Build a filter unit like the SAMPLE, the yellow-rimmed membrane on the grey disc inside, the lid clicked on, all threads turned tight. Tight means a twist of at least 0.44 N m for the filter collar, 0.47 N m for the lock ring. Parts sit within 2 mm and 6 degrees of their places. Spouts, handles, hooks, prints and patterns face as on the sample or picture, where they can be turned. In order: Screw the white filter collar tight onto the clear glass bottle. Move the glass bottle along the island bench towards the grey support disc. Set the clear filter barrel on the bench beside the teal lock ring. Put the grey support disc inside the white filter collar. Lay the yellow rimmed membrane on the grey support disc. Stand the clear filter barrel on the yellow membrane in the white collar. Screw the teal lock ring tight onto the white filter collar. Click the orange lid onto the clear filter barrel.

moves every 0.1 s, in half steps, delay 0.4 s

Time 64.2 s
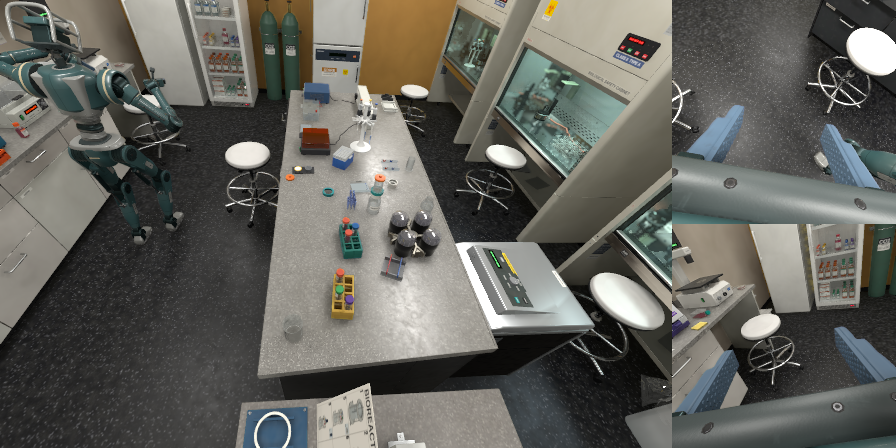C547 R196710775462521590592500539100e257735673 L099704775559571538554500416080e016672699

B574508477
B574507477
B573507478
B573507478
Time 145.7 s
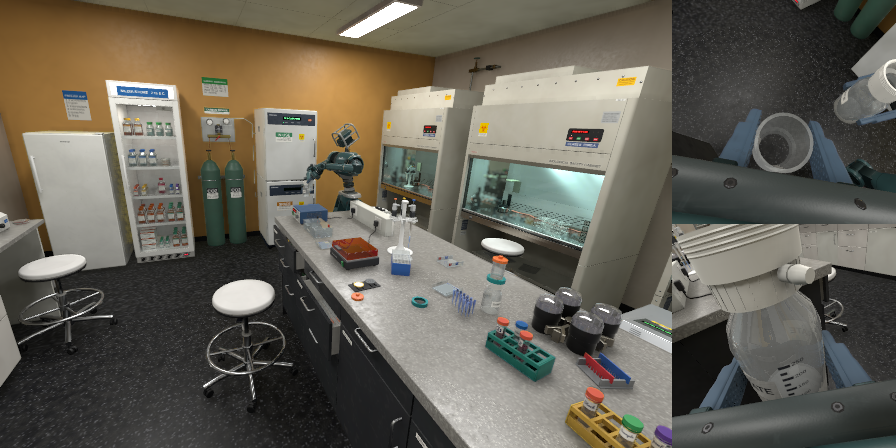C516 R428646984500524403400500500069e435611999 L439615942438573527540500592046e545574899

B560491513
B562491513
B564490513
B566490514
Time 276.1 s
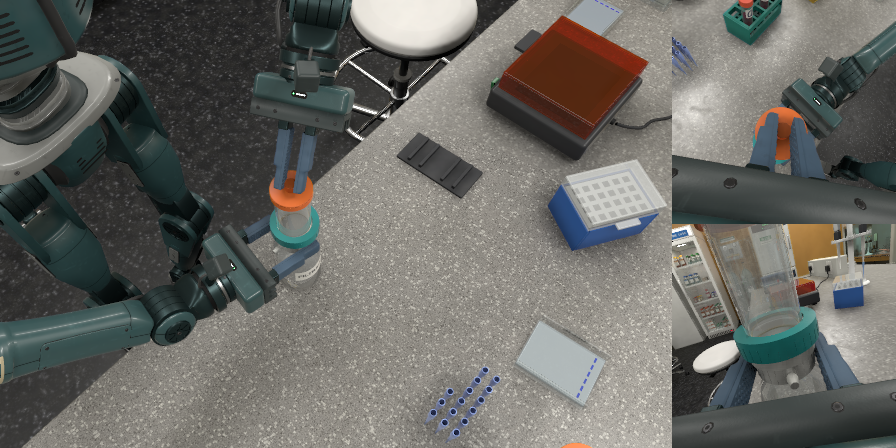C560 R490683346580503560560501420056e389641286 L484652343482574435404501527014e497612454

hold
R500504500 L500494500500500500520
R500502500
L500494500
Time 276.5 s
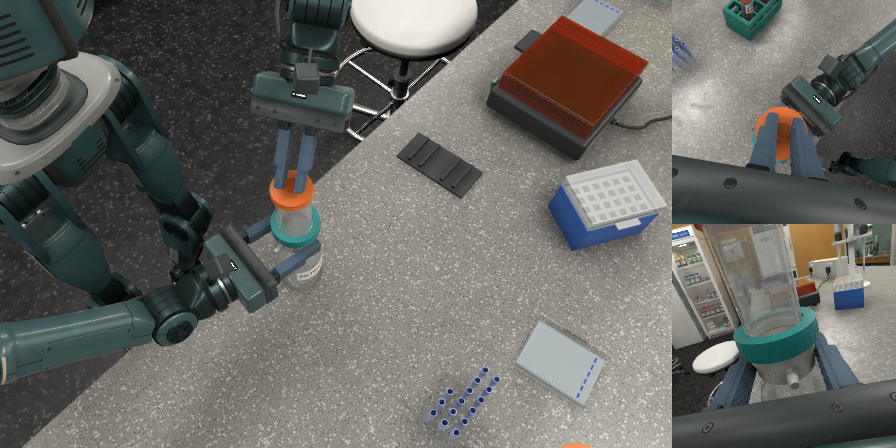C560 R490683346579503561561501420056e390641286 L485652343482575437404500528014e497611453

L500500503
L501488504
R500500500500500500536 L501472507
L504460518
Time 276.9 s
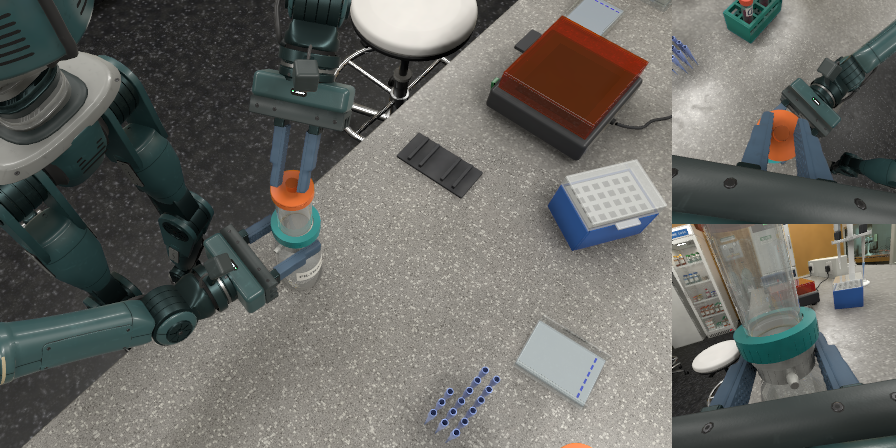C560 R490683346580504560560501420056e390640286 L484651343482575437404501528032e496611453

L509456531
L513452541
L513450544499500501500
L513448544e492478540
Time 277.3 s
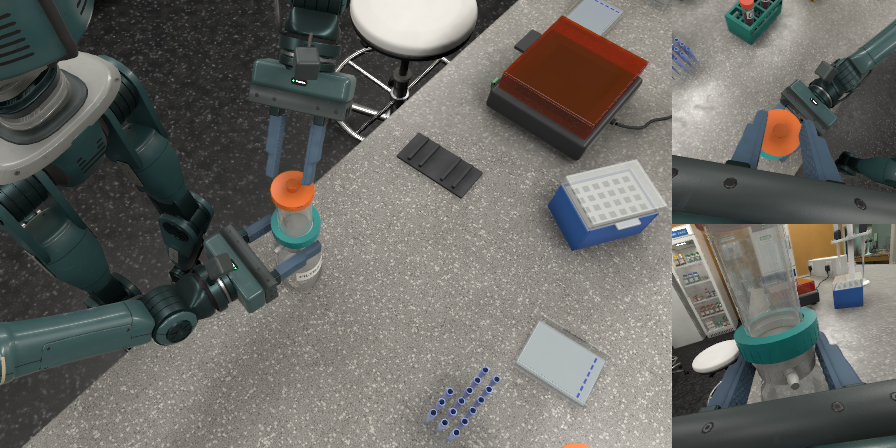C560 R490683346580503560560501420063e390640286 L485646344482575437404501528034e496610454

R497500497 L511450542e490476535
R483498489 L511458537e493488527
R469498477 L509466528
R459496468 L504482516
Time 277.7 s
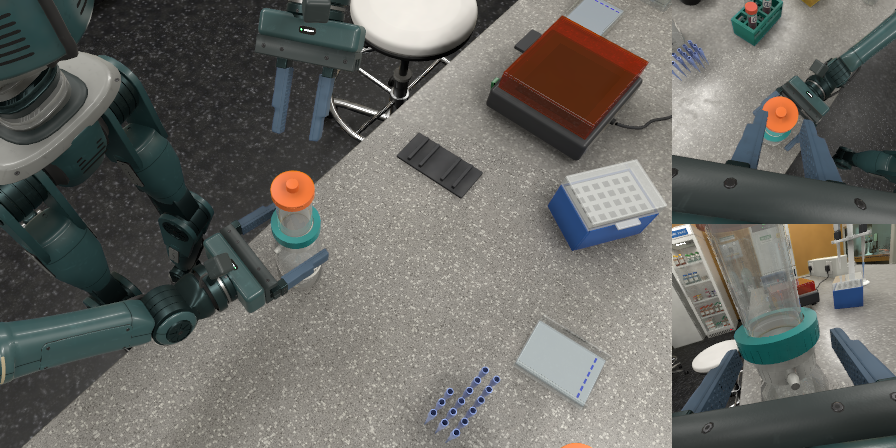C560 R490683346580504560560501420092e390640286 L487636353482575436404501527034e495607461

R452494463 L501494504
R452488463
R452480463
R452466463
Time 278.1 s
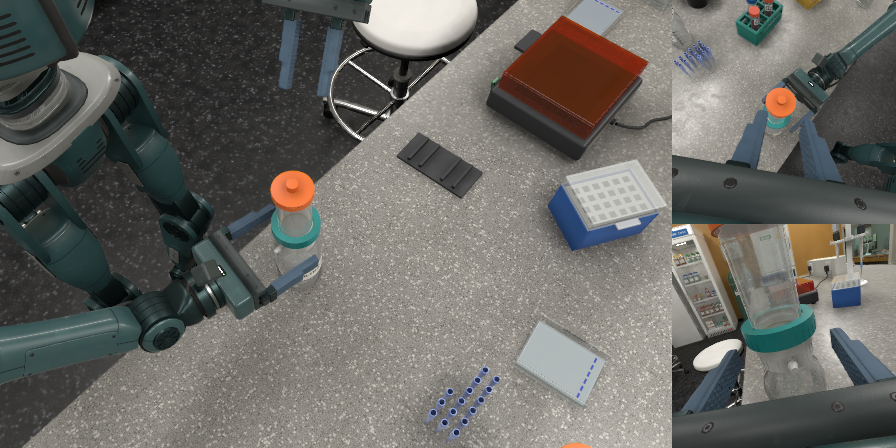C560 R486682342580504560560501420092e386639284 L489627361482575436404501528034e494603468

R452458463
R462462470
R474470480
R487484490
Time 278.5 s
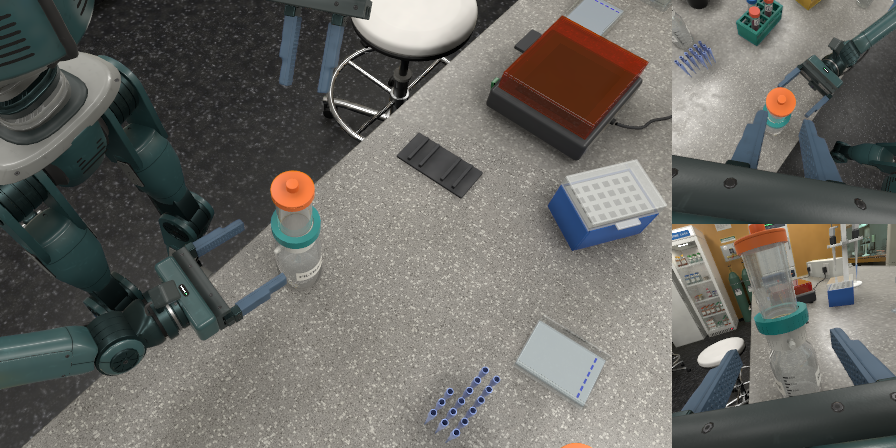C560 R475679334580504560560501420092e376634280 L490627361482575436404501528034e494603469

hold
hold
R501500501
hold
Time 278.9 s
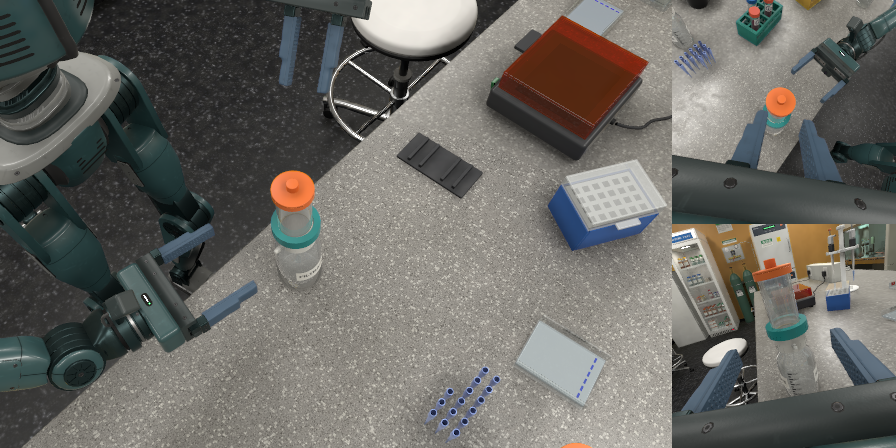C560 R467671328580504560560501420092e365627278 L489627361482575436404501528034e494603469

hold
hold
hold
hold
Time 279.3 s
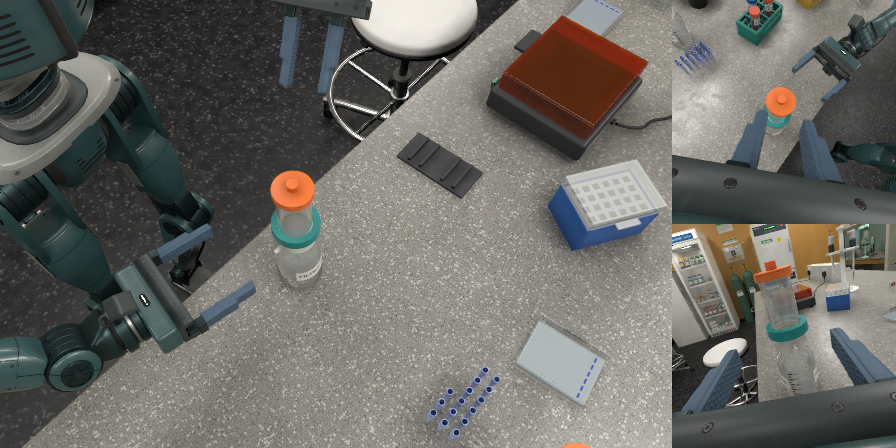C560 R467671328580503560560501420092e364626278 L490627361482575436404501528034e494603469

hold
hold
hold
hold
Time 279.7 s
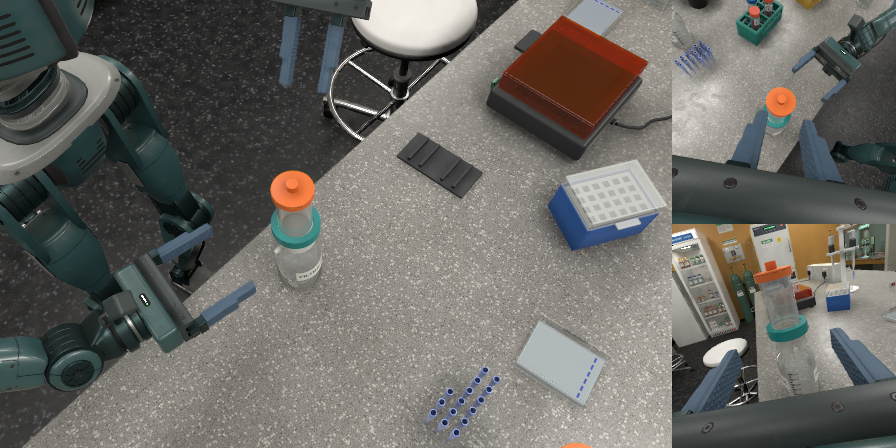C560 R467671328580503560560501420092e364626278 L490627361482575436404501528034e494603469

done
